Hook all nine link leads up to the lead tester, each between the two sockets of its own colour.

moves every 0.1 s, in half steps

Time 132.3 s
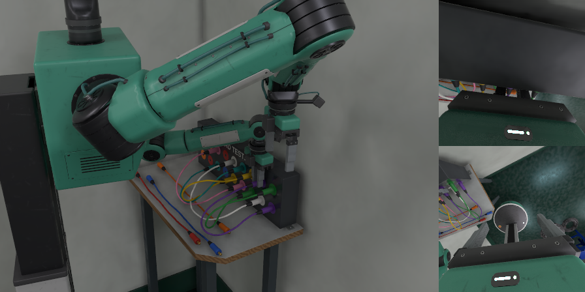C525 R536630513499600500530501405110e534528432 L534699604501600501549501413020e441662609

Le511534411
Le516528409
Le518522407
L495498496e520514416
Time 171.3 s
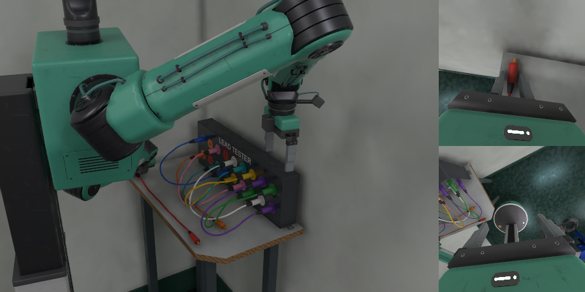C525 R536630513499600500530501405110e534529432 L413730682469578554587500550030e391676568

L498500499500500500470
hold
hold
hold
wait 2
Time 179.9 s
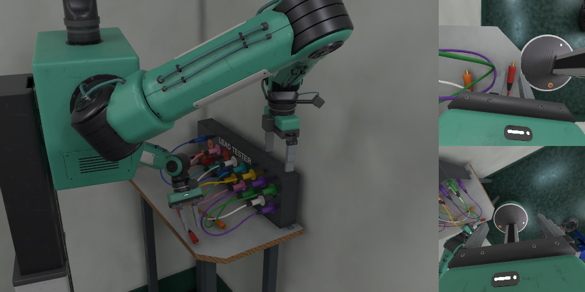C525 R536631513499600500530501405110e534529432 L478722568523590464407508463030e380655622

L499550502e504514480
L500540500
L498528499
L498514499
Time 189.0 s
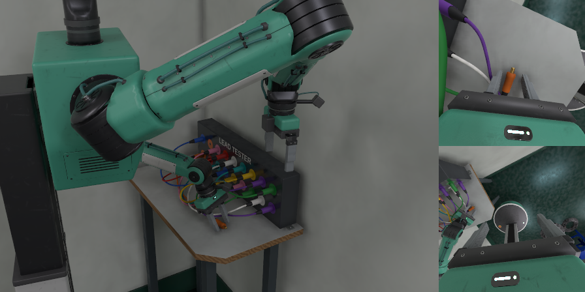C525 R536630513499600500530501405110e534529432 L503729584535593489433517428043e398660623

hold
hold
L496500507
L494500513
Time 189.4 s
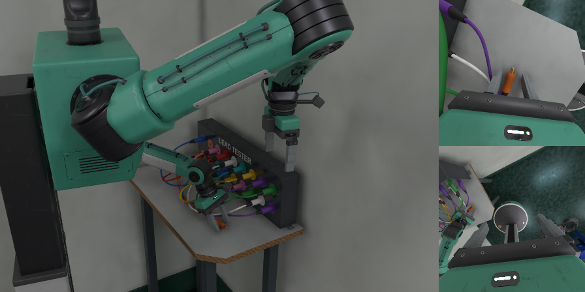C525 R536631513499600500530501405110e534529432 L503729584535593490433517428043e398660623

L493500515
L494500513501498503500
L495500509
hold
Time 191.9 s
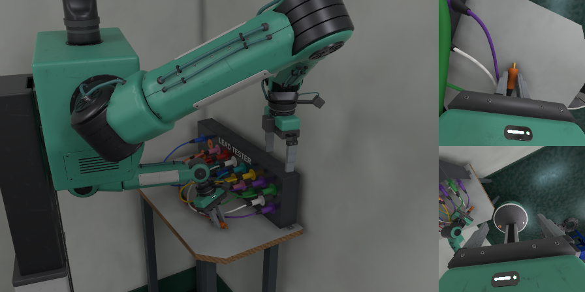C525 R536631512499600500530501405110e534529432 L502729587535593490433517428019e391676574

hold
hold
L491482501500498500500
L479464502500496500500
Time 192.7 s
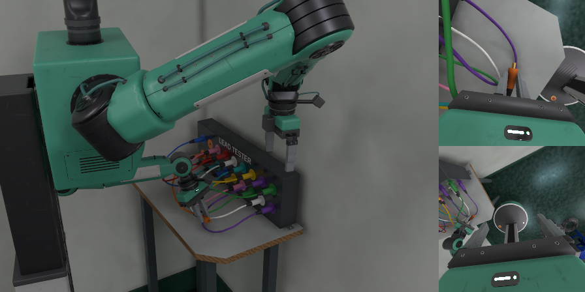C525 R536630513499600500530501405110e534529432 L484721584536593492438517423019e373671568

L376454522496480501500e389446478
L388448549496474501500e405446483
L407450578496468501500e430456495
L425454600496464501500e456468507
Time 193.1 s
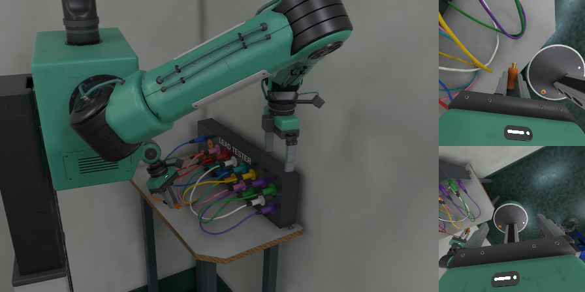C525 R536630512499600500530501405110e534529432 L460711593536593495453514413019e352659564

L442458614496464501500e477482520
L450460619496464501500e489492528
L454462622496464501500e499498535
L458464623497464501500e506502542
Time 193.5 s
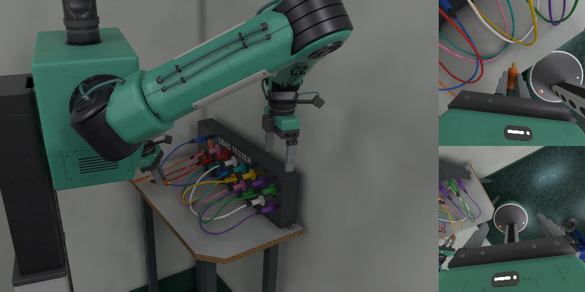C525 R536631513499600500530501405110e534529432 L450703615537593500475510404019e348656570

L463466627497464501500e516508549
L471468627496464501500e526512558
L491472629496464501500e545520571
L516478629496464501500e565526581
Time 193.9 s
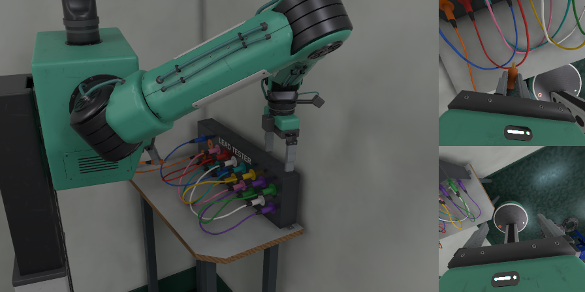C525 R536630513499600500530501405110e534529432 L443696642535593506500507400019e353659582

L550484620495462503500e588532588
L578492606497464503500e604530589
L598496589497466501500e615526582
L606500575497468501500e618520570
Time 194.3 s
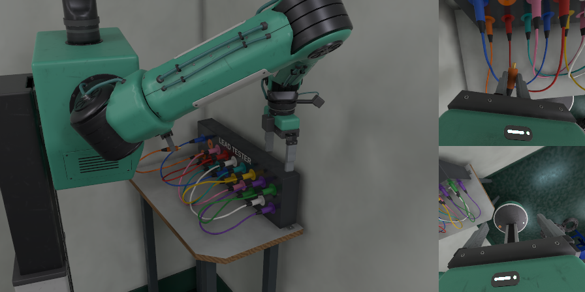C525 R536631513499600500530500405110e534529432 L458694669531594512530502405019e374665600

L609506561498470499500e620514558
L606512550498474499500e614508544
L580518531498480499500
L552518514500488500500
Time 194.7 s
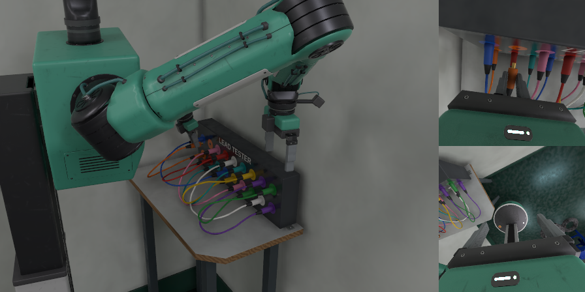C525 R536630513499600500530500405110e534529432 L479696681528595515548500412019e396667610

L525512501
hold
L499498496500500500500
hold
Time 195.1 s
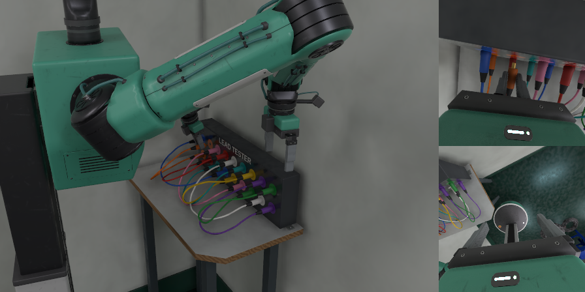C525 R536630513499600500530501405110e534529432 L482698682528595516550500413019e399667611

hold
L499498497
hold
hold
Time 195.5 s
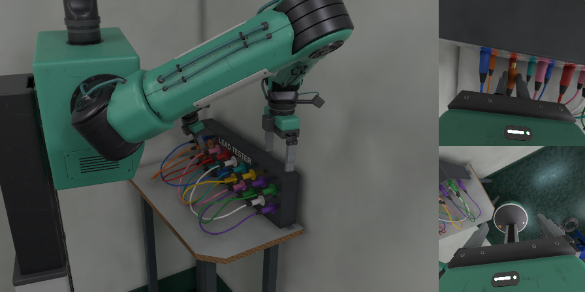C525 R536631513499600500530501405110e534529432 L482698682528595516550500413019e400667611

L502498501
L506496502
L513496506
L516496509
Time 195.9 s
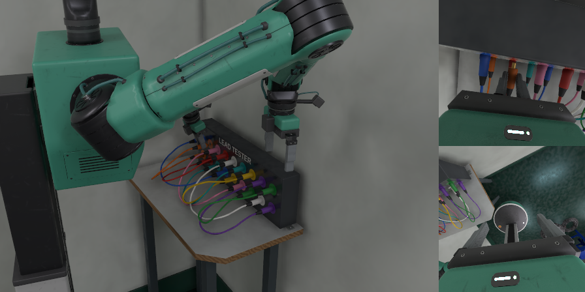C525 R536630513499600500530501405110e534529432 L484698683528595516550500413019e401667611

L520496510
L520496510
L523496513
L520498510
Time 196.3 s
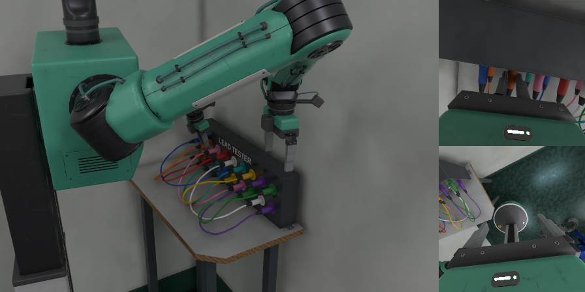C525 R536630513499600500530501405110e534529432 L488698685527595516550500413018e405665614

L516498509
hold
L510498507504500495500
hold
hold
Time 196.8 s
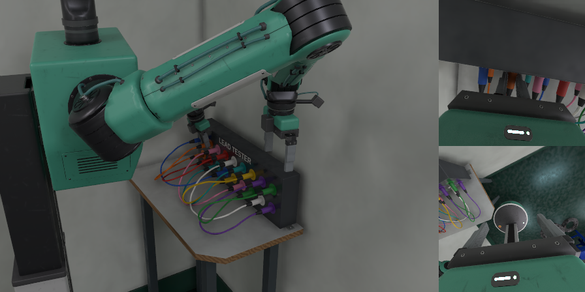C525 R535630512499600500530501405110e534529432 L488698685527595515550500413018e406665615

L507498504
L503498503
L498498499
L497498497
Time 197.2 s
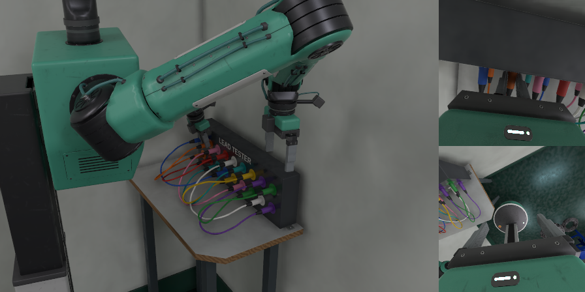C525 R536631513499600500530501405110e534529432 L488698685528595516550500413018e405665614

L497498497
hold
hold
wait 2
L495498496
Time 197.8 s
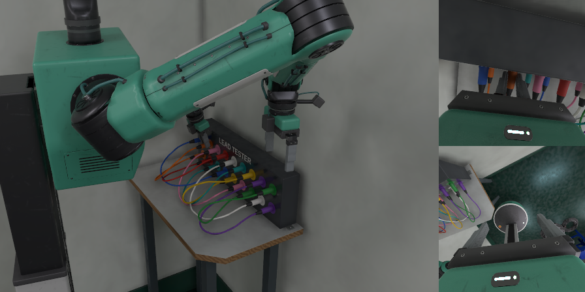C525 R536630513499600500530501405110e534529432 L488698685529594517550500413018e404666613

L493498496
hold
hold
hold
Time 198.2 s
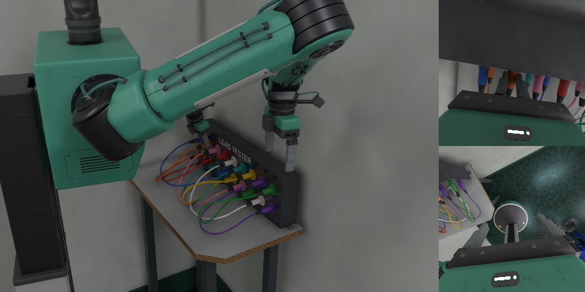C525 R536631513499600500530500405110e534529432 L488698685529594517550500413018e404666613

L493498496499500502515
hold
hold
hold
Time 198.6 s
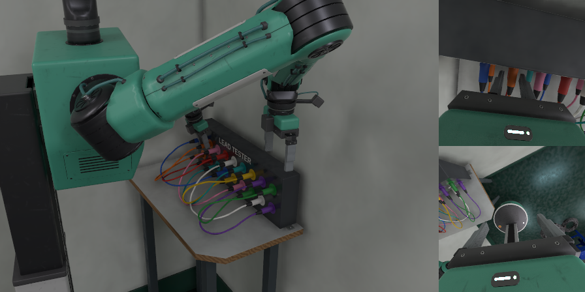C525 R536630513499600500530501405110e534529432 L487698684528594517550500413033e403666613

L495490494
L482478490
L463458478
L443436461
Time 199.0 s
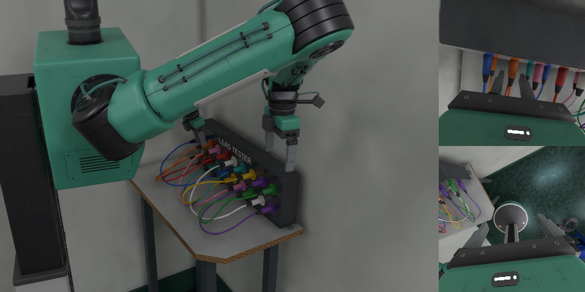C525 R536631513499600500530500405110e534529432 L482692681528594517550500413033e400666612

L433424439501500498526
L438426416
L449432402e458512453
L456438400e467512452
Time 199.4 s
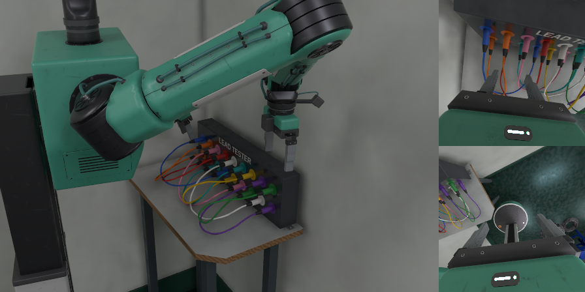C525 R536630513499600500530501405110e534529432 L470677664529594517550500413059e388668604

L464450413500500500500
L475466438
L486480464
hold
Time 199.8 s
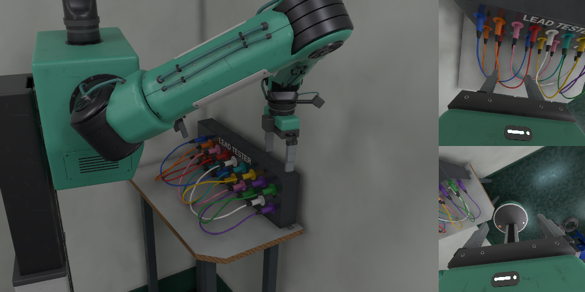C525 R536630513499600500530501405110e534529432 L465671653529594518550501413059e384669598

L499498496
hold
hold
hold
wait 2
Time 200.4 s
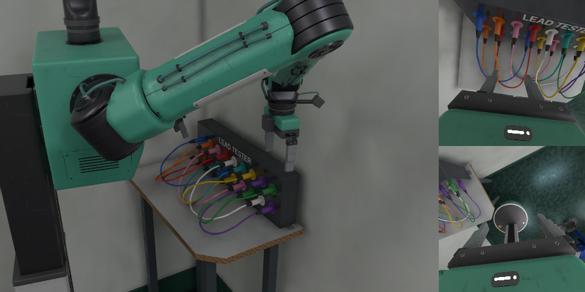C525 R536630513499600500530501405110e534529432 L465671653529594517550500413059e384669598

hold
L501498498
hold
hold
hold
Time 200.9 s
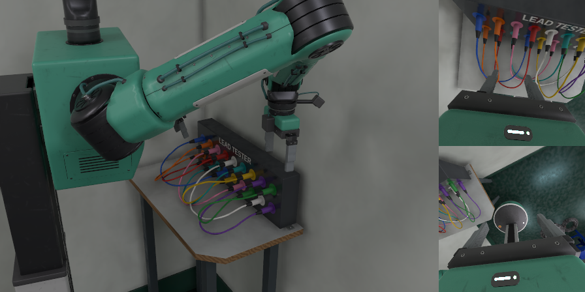C525 R536630513499600500530501405110e534529432 L466671653529594517550500413059e384669598

hold
hold
hold
hold
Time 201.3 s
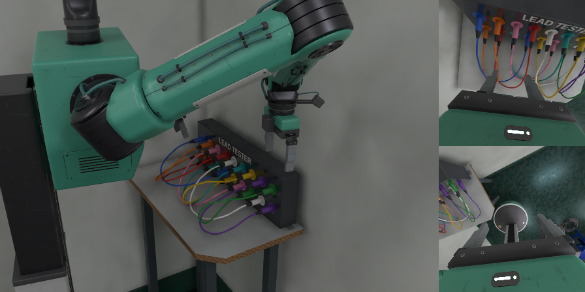C525 R536630513499600500530501405110e534529432 L466671653529594517550500413059e384669598

hold
hold
hold
hold
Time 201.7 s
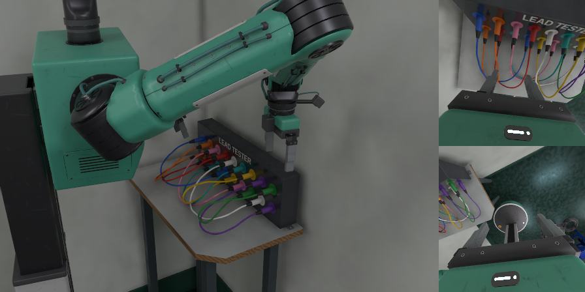C525 R536630513499600500530501405110e534529432 L466671653529594517550500413059e384669598

done
